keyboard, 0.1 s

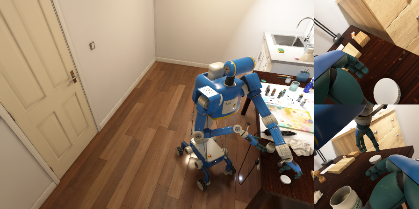R 824 1196 899, 92 39 -2, -3 0 -100, 93, tips 15 -7 124, 21 101 125, 4 101 125. L 892 1203 642, 0 100 0, -88 0 47, 79, tips 15 0 125, 21 -93 125, 4 -94 125. Base. Camera 1272, -1 65 76, 100 2 0

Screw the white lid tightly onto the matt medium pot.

R> d4 f3 x1 L> f4 s1 x2 thumb 0 -2 1 index 0 3 0 middle 0 1 0
